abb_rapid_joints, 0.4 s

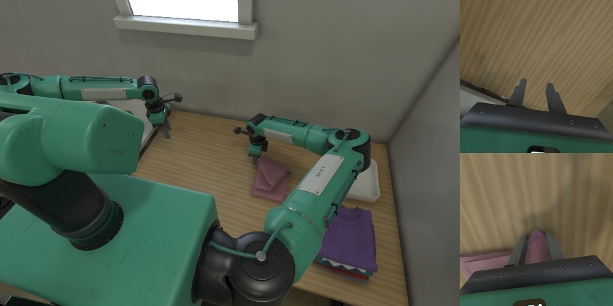R joints 83 27 -110 82 86 -66 -32, 635 -138 17, 0 0 -100, 100 0 0, 36. L joints 100 48 -110 106 97 -72 -15, 564 224 173, -1 -10 -99, -94 -33 5, 38. Torso joints 630. Base. Camera -28 -255 871, 60 22 -77, 28 -96 -5
T_ROB_R: MoveAbsJ [82.9,26.7,-110.1,82.2,86.3,-66.0,-32.5], vmax, fine, tool0;
T_ROB_R: g_MoveTo 36.5;
T_ROB_L: MoveAbsJ [99.7,48.0,-109.9,106.3,96.6,-71.5,-14.6], vmax, fine, tool0;
T_ROB_L: g_MoveTo 38.3;
Set_torso [630.1];
Set_base [0.0,0.0,0.0];

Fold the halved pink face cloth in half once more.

T_ROB_R: MoveAbsJ [82.4,26.5,-110.1,81.7,86.1,-65.7,-32.7], vmax, fine, tool0;
T_ROB_L: MoveAbsJ [99.7,47.9,-109.9,106.2,96.6,-71.5,-14.7], vmax, fine, tool0;
Set_base [0.1,0.0,0.0];
